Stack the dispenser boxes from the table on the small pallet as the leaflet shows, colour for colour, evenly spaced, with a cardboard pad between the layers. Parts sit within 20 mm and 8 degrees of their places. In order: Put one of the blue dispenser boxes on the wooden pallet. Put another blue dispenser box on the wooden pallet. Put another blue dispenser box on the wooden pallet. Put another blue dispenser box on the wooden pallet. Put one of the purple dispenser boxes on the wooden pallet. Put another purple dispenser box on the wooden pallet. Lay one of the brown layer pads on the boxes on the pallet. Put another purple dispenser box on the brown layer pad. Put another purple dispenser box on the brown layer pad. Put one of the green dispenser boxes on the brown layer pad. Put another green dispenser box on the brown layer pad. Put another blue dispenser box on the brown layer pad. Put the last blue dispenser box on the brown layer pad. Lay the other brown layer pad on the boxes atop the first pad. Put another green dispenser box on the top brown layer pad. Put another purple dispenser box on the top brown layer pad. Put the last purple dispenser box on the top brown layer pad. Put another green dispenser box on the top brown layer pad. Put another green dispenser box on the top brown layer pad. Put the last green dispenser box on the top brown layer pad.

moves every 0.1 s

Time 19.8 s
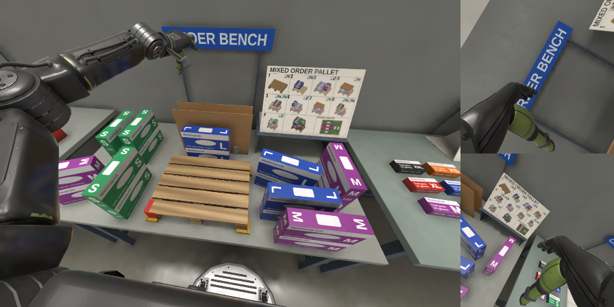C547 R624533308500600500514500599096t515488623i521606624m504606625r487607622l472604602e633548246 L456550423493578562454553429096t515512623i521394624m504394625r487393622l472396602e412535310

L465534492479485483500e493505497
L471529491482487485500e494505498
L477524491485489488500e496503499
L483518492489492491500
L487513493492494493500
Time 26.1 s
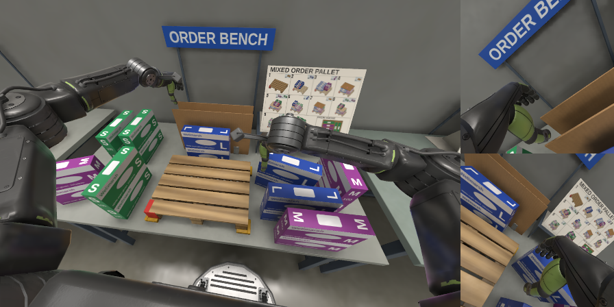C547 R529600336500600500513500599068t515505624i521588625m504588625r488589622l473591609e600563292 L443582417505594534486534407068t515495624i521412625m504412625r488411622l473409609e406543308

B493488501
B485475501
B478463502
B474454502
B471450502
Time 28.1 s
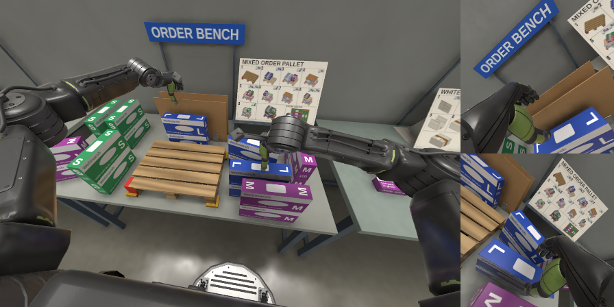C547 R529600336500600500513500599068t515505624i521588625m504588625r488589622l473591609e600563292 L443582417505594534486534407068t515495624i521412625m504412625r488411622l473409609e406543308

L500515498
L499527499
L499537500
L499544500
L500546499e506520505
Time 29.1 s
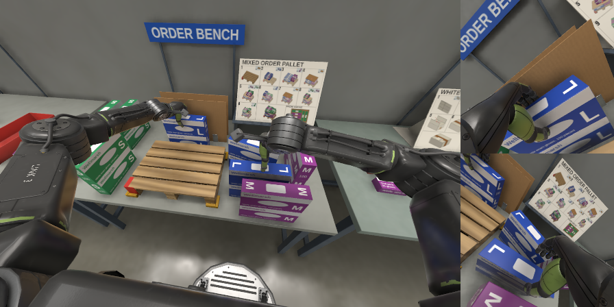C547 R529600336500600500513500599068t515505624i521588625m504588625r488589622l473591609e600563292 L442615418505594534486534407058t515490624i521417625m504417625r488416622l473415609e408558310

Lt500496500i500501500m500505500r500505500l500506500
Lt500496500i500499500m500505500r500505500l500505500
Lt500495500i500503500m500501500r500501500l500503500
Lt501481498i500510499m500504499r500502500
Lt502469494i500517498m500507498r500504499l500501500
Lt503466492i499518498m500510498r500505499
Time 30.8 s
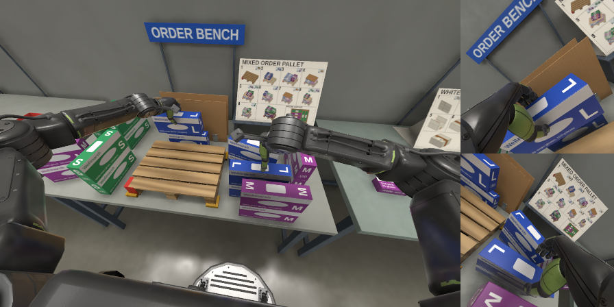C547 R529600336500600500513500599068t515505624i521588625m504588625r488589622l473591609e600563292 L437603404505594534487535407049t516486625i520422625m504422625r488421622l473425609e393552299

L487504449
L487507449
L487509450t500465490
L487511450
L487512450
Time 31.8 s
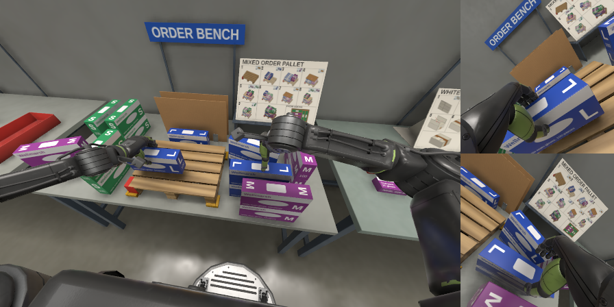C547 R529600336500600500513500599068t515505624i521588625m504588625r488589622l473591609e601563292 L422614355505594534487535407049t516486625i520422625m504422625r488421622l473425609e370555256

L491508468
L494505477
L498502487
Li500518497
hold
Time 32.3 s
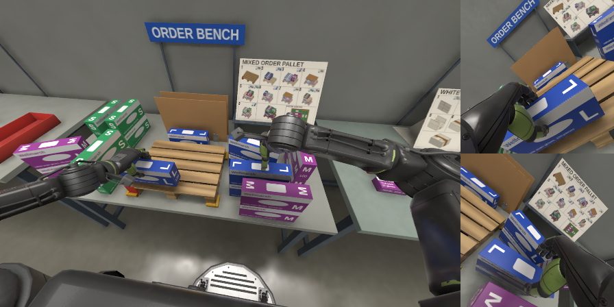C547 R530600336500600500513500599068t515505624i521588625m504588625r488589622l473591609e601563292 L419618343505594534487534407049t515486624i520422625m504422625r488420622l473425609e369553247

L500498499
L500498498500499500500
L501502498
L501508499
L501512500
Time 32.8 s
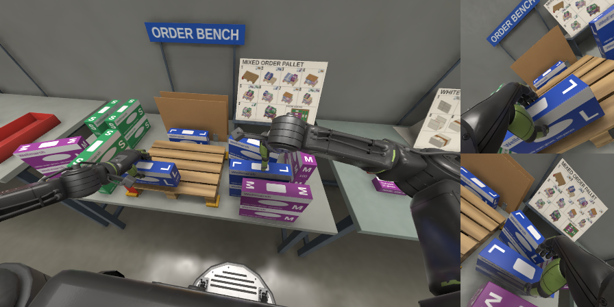C547 R529600336500600500513500599068t515505624i521588625m504588625r488589622l473591609e600563292 L419620343505594534487534407049t515486624i521422625m504422625r488420622l473425609e369554248

L501512500t500468492i500516497m501509498r500504500
L501507499t500485498i500507499m500504499r500502500
L501500498t500501500i500499500m500499500r500499500l500499500
Lt500503500i500498500m500498500r500498500l500497500
Lt500504500i500496500m500496500r500496500l500496500
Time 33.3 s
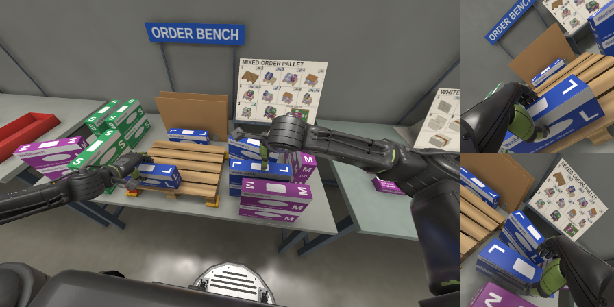C547 R529600336500600500513500599068t515505624i521588625m504588625r488589622l473591609e600563292 L418623343504594534487534407053t515488625i521420625m504420626r487419622l473424609e369554250

Lt500507500i500493500m500493500r500493500l500491500
Lt500504500i500493500m500493500
Lt500501500i500495500m500497500l500496500
Lt500498500i500501500m500502500r500502500l500497500
L501491499i500503500
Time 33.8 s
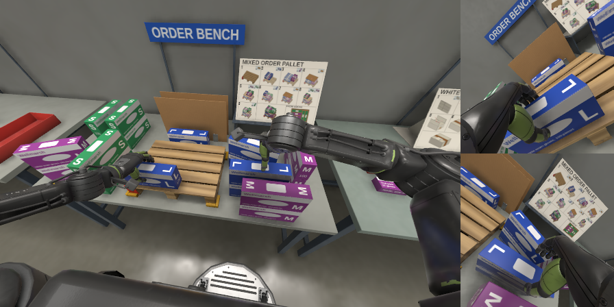C547 R529600336500600500513500599068t515505624i521588625m504588625r488589622l473591609e600563292 L419623343505594534487534407065t515493625i521412625m504413626r487412622l473415609e369554250

L501481499
L500467500t500499500
L500454501i500501500e499497485
L504454507e500500495
L508462517
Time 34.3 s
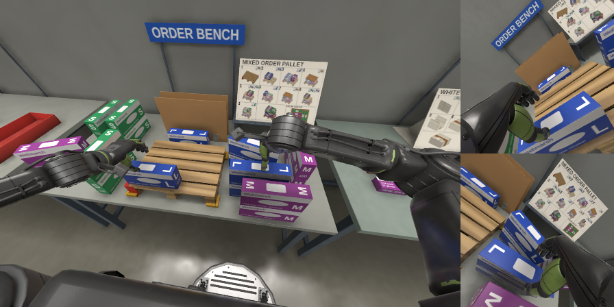C547 R529600336500600500513500599068t515505624i521588625m504588625r488589622l473591609e600563293 L419606344504594534488534407061t515491625i521416625m504416626r487415622l473413609e369553245

L511482531499501500500
L513501542
L515513548499500500500
L516517549
L516519549500500500500
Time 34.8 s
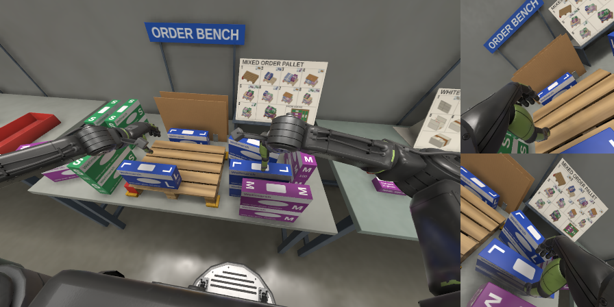C547 R529600336500600500513500599068t515505624i521588625m504588625r488589622l473591609e600563292 L426606366505595532487532406060t515491625i521416625m504416626r487415622l473413609e373555268

L516519549500500501500e523505551
L516519549500500501500
L516517549
L516519549500500500500
L516519549500500500500
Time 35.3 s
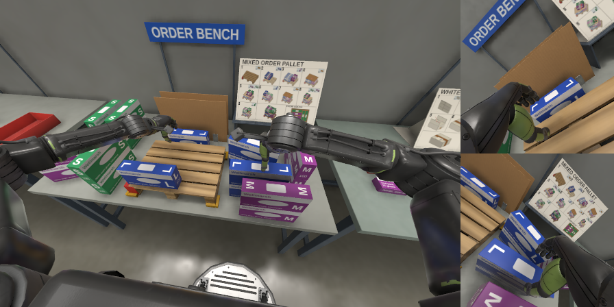C547 R529600336500600500513500599068t515505624i521588625m504588625r488589622l473591609e600563292 L433616390505595530486531406060t515491625i521416625m504416626r487415622l473413609e387559293

L515519548500500501500
L515519548500500501500
L512514540
L509510528
L504505516e525502514
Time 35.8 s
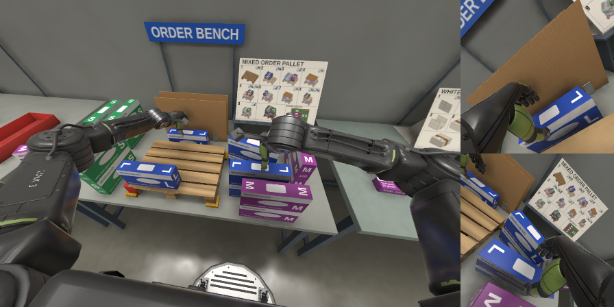C547 R529600336500600500513500599068t515505624i521588625m504588625r488589622l473591609e600563292 L441625414505596529486529405060t515491625i521416625m504416626r487415622l473413609e409564310

Le513498508
hold
hold
hold
hold
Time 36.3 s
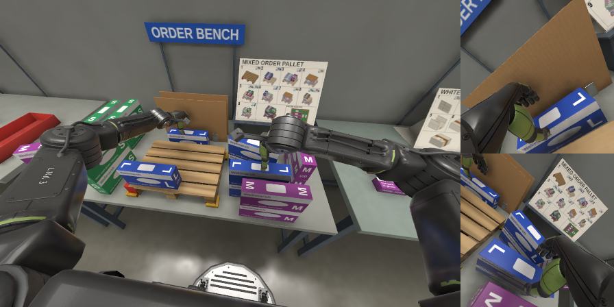C547 R529600336500600500513500599068t515505624i521588625m504588625r488589622l473591609e600563292 L442627417505595529486530406060t515491625i521416625m504416626r487415622l473413609e412563311

L501506500500499500500t500503500i500497500m500497500r500497500l500498500
L501514501499498500500
L502523500l500498500
L501527499t500496500i500505500m500505500r500505500l500505500
L501523499i500505500m500505500r500505500l500505500
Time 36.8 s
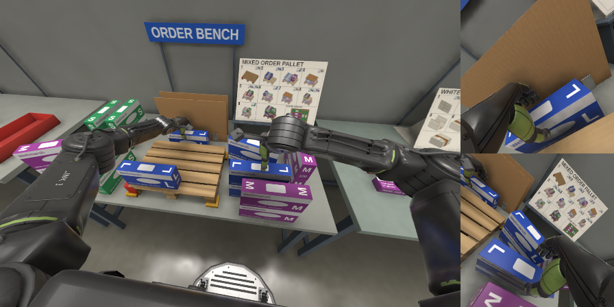C547 R529600336500600500513500599068t515505624i521588625m504588625r488589622l473591609e600563292 L442636418504596528487528405064t515493625i521414625m504414626r487413622l473412609e416569313

L500515499501500501500i500505500m500505500
L500506498t500496500i501500500m500501500r500505500l500504500
L501501497t500496500i500499500r500505500l500505500
Lt500496500r500500499l500505500
Lt500496500r500499500l500504500
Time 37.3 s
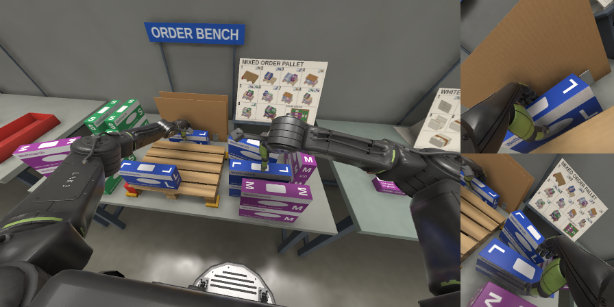C547 R529600336500600500513500599068t515505624i521588625m504588625r488589622l473591609e600563292 L441641418504596529487529405055t515487625i521416625m504417626r487417622l473421609e419572313

Lt501495499i500503500m500502499r500501500l500501500
Lt501482497i500510499m500506498
Lt502471493i500517498m500510498r501505499
Lt503468492i499518498m501511498r501505499
Lt503467491i499519497m501512498r500506499l500502500
Lt503467491m500512498
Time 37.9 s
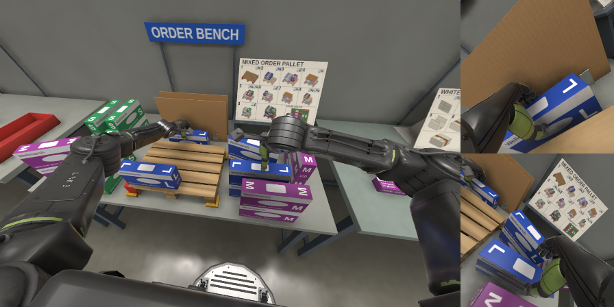C547 R529600336500600500513500599068t515505624i521588625m504588625r488589622l473591609e600563292 L441641418504596528487529405049t515483624i521420625m504419625r488418621l473422609e419572313

Lm500512498
hold
L501494498
L501487498
L500475498
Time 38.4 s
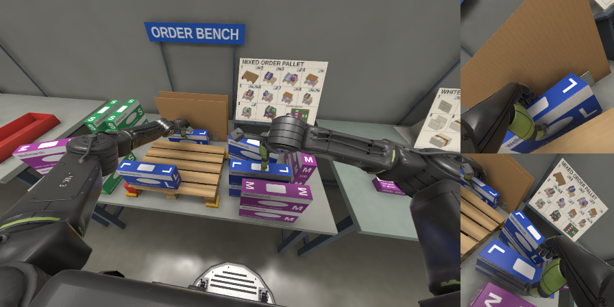C547 R529600336500600500513500599068t515505624i521588625m504588625r488589622l473591609e600563292 L442639417503596528487529405048t516484624i520420625m504420625r487419621l473423609e418571312

L500463496
L499453491t501465490m501510498r501505500
L497449485
L493451477e468473484
L490460467e464476477
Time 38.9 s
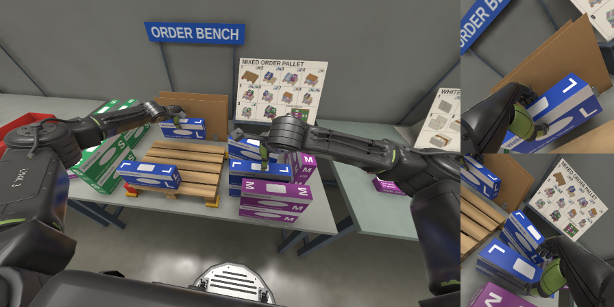C547 R529600336500600500513500599068t515505624i521588625m504588625r488589622l473591609e600563292 L440617412503596529487530405048t516484624i521420625m504420625r488420622l473423609e404558307

L487472458e462484471
L485484452e461492465
L484497449e465497464
L483506448
L483508449
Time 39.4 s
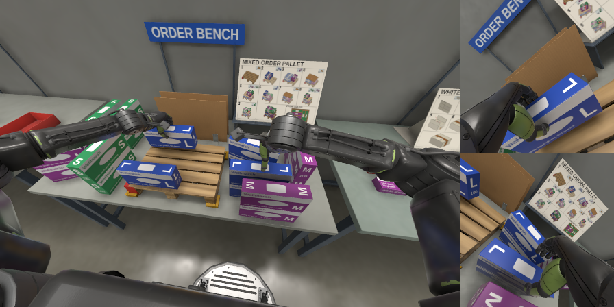C547 R529600336500600500513500599068t515505624i521588625m504588625r488589622l473591609e600563292 L430611386503595530487530405048t516484624i521420625m504420625r488420622l473423609e384554289

L484512449
L485511452t500466490i500517497m500510498
L486510456
L488508464
L492505474
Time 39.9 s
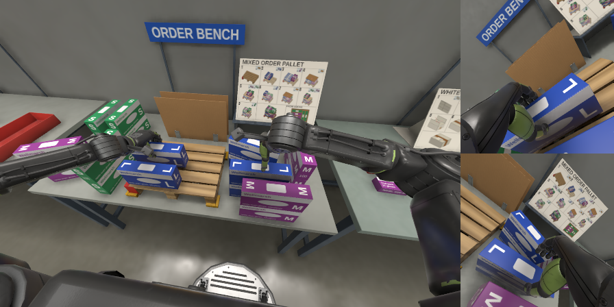C547 R529600336500600500513500599068t515505624i521588625m504588625r488589622l473591609e601563292 L422617364503595530487530405048t515484624i521421625m504420625r488420622l473423609e374556269

L496502484
hold
hold
L501498499
hold
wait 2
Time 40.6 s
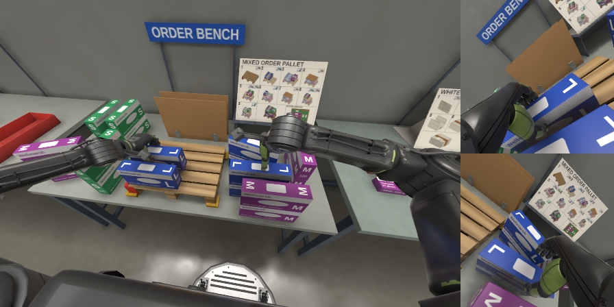C547 R530600336500600500513500599068t515505624i521588625m504588625r488589622l473591609e600563292 L421618362503596529487529405048t515484624i521421625m504420625r488420622l473423609e372556265

L500498499
hold
hold
Lt499466490
hold
R501500499 L501499499
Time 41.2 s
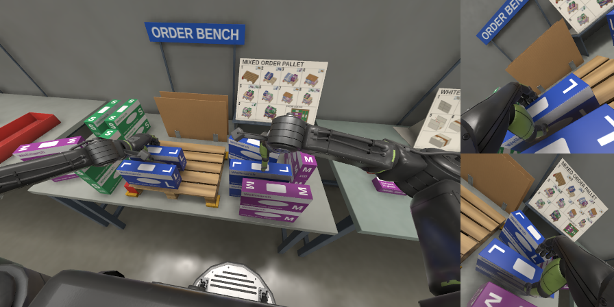C547 R529600336500600500513500599068t515505624i521588625m504588625r488589622l473591609e600563292 L421618362503596529487529405048t514484624i521421625m504420625r488420622l473423609e372556265

R500506499 L502504500499501500500
R499515500 L502509500499502500500
R499524500 L502511500500502500500
R500528499t500506500i500494500m500495500r500495500l500495501 L502510499t500473494i500513499m500507499r500504499
R500524498 L501505499t500491499i500504500m500503500r500501500
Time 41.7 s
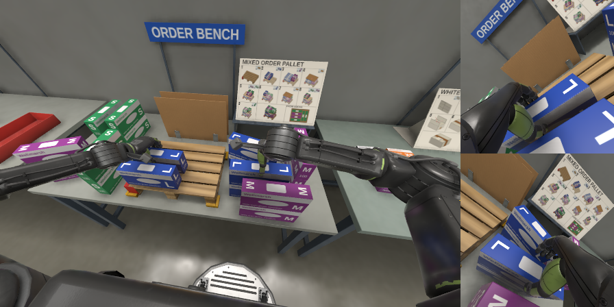C547 R529609336500600499513501599066t515506624i521587625m504587625r488588622l473590609e600568291 L422623363504596528485528405048t514484624i521420625m504420625r487419622l473423609e373557267

R501516498m500495500r500495500l500496500 L500499500t500501500i500499500m500499500r500499500l500499500
R501507499t500505500i500495500m500495500r500495500l500497500 Lt500503500i500497500m500497500r500497500l500497500
Rt500504500i500495500m500495500r500495500l500497500 Lt500504500i500496500m500496500r500496500l500494500
Rt500504500i500495500m500495500r500495500l500496500
Rt500504500i500501500m500495500r500495500 Lt500504500r500499500
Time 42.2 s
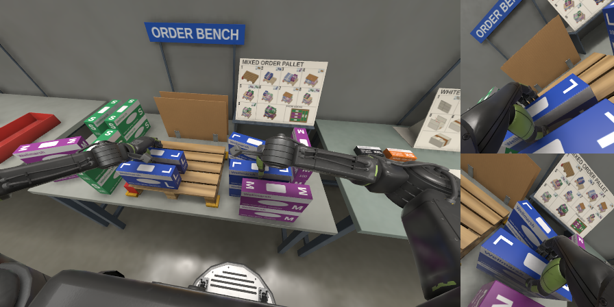C547 R529614336500600500513500599051t515513624i521579625m504579625r488580622l473582610e600571291 L421623363504596528485528405056t514487625i521416625m503416626r487415622l473418609e373557268

Rt500507500i500497500m500498500r500494500l500494500 L501497498i500502500m500502500r500502500
Rt501520497i500490499m500496499r500498500 L501490498
R501498498t503532492i500483497m500492497r500496499 L501480499t500511499i500496500m500496500r500496500l500494500
R501491499t503534491i499483497m500491498r500495499 L499468498l500492500
R501481499t503535490i499481496m500489497 L497461495500499500500t501510499
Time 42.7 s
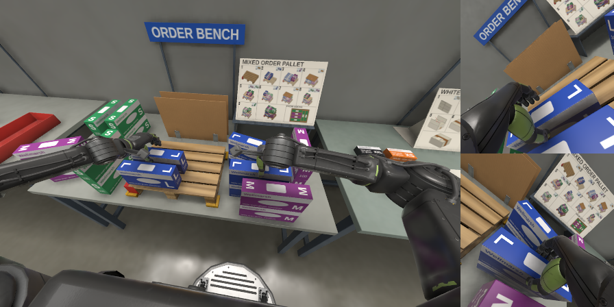C547 R529613336500600499513501599047t516516624i521578625m504578625r487578622l473577610e600570291 L421616363504596528485528405068t514496624i521413626m503413626r487413622l473411609e372556265

R500467499i499480496e499481505 L489466489498497500500t501500500
R499455499t501534490m501489497e497475507 L480478481496495500500t501497501
R497447499i500480496e494473508 L470487474495493501500t500496501
R494447498e491471509 L465491469494491501500
R485455497 L462493467494491500500t500498500
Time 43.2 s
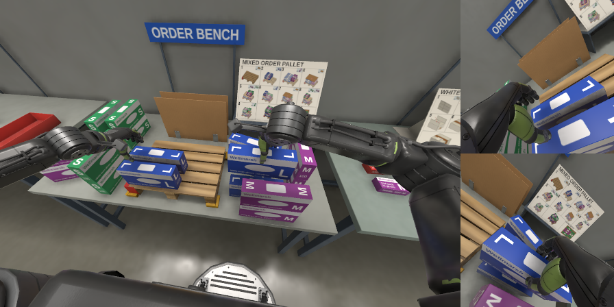C547 R527591336500600500513500599046t516517624i521578625m504578625r487578622l473577610e598558294 L409605352501598522495522402069t515496625i521412625m503412626r487411622l473411609e369554251

R475467497e476474514 L462494466494491500500e498500478
R465481497e470474515 L462494467493490500500e501503463
R461491497e465482515 L462494467494490499500
R467497496e471487511 L462494467494491499500
R478498497501500501500t500534490r501495499e480486506 L461493467493491500500
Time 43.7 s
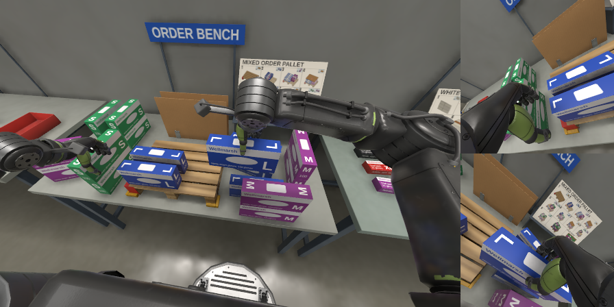C547 R512582335500600500513500599046t516517624i521578625m504578625r487578622l473577610e583547301 L390603336499599512511512401067t515494625i521412625m503412626r487411622l473411609e370555231

R491497498e490489502 L463493468494491499500
Re498494500 L466493470494491499500
L473495476495493499500
R501498499 L482496483497495500500
L491498491
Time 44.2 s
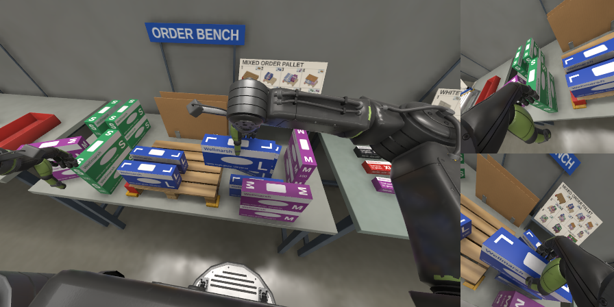C547 R508582335499600500513500599046t516517624i521578625m504578625r488578621l473577610e581544302 L371601321500600501527501404067t515494624i521412625m503412626r487411622l473411609e372555220

L498498497
Rt499534490m500489498
hold
hold
hold
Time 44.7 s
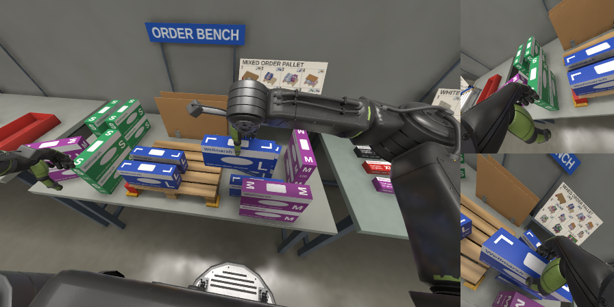C547 R508583335499600500513500599046t515517624i521578625m504578626r488578622l473577610e581545302 L370600320500600500527501404067t515494624i521412625m503412626r487411622l473411609e372555220

B501502500
B505509500
B510518500
B516528500
B521537501
